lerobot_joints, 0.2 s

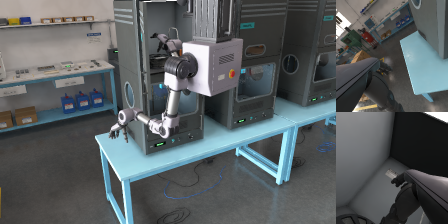R joints 46 -6 94 -9 -44 1, 748 -239 1618, 85 -4 -52, 52 -1 86, 96, tips 15 -12 123, 26 105 124, 5 106 125, -16 106 122, -40 102 103. L joints 4 3 92 0 -62 5, 501 297 1093, -5 0 -100, -100 -7 5, 96, tips 15 12 123, 26 -105 124, 5 -106 125, -16 -106 122, -40 -102 103. Torso joints 805. Base. Camera -886 1132 1942, 68 -62 -39, -68 -73 -3
{"right_j1.pos": 46.1, "right_j2.pos": -6.5, "right_j3.pos": 93.7, "right_j4.pos": -9.0, "right_j5.pos": -44.0, "right_j6.pos": 0.8, "right_grip.pos": 100, "right_thumb_x.pos": 15.0, "right_thumb_y.pos": -12.3, "right_thumb_z.pos": 122.9, "right_index_x.pos": 25.9, "right_index_y.pos": 105.5, "right_index_z.pos": 124.4, "right_middle_x.pos": 5.0, "right_middle_y.pos": 106.4, "right_middle_z.pos": 125.3, "right_ring_x.pos": -16.1, "right_ring_y.pos": 106.2, "right_ring_z.pos": 121.7, "right_little_x.pos": -39.7, "right_little_y.pos": 102.0, "right_little_z.pos": 103.2, "left_j1.pos": 4.2, "left_j2.pos": 3.0, "left_j3.pos": 91.9, "left_j4.pos": 0.0, "left_j5.pos": -62.0, "left_j6.pos": 4.5, "left_grip.pos": 100, "left_thumb_x.pos": 15.0, "left_thumb_y.pos": 12.0, "left_thumb_z.pos": 123.1, "left_index_x.pos": 25.9, "left_index_y.pos": -105.4, "left_index_z.pos": 124.4, "left_middle_x.pos": 5.0, "left_middle_y.pos": -106.2, "left_middle_z.pos": 125.3, "left_ring_x.pos": -16.1, "left_ring_y.pos": -106.3, "left_ring_z.pos": 121.7, "left_little_x.pos": -39.7, "left_little_y.pos": -102.0, "left_little_z.pos": 103.2, "t1.pos": 804.8, "forward.pos": 0.0, "left.pos": 0.0, "turn_left.pos": 0.0}

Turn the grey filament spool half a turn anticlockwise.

{"right_j1.pos": 49.7, "right_j2.pos": -9.4, "right_j3.pos": 86.2, "right_j4.pos": -8.7, "right_j5.pos": -42.4, "right_j6.pos": -0.4, "right_grip.pos": 100, "right_thumb_x.pos": 15.5, "right_thumb_y.pos": -12.6, "right_thumb_z.pos": 122.8, "right_index_x.pos": 25.9, "right_index_y.pos": 105.4, "right_index_z.pos": 124.4, "right_middle_x.pos": 5.0, "right_middle_y.pos": 106.3, "right_middle_z.pos": 125.3, "right_ring_x.pos": -16.1, "right_ring_y.pos": 106.2, "right_ring_z.pos": 121.8, "right_little_x.pos": -39.7, "right_little_y.pos": 102.0, "right_little_z.pos": 103.2, "left_j1.pos": 4.2, "left_j2.pos": 3.0, "left_j3.pos": 91.9, "left_j4.pos": 0.2, "left_j5.pos": -62.0, "left_j6.pos": 4.5, "left_grip.pos": 100, "left_thumb_x.pos": 15.0, "left_thumb_y.pos": 11.9, "left_thumb_z.pos": 123.1, "left_index_x.pos": 25.9, "left_index_y.pos": -105.4, "left_index_z.pos": 124.4, "left_middle_x.pos": 5.0, "left_middle_y.pos": -106.2, "left_middle_z.pos": 125.3, "left_ring_x.pos": -16.1, "left_ring_y.pos": -106.3, "left_ring_z.pos": 121.7, "left_little_x.pos": -39.7, "left_little_y.pos": -102.0, "left_little_z.pos": 103.2, "t1.pos": 804.8, "forward.pos": 0.1, "left.pos": 0.2, "turn_left.pos": 0.0}
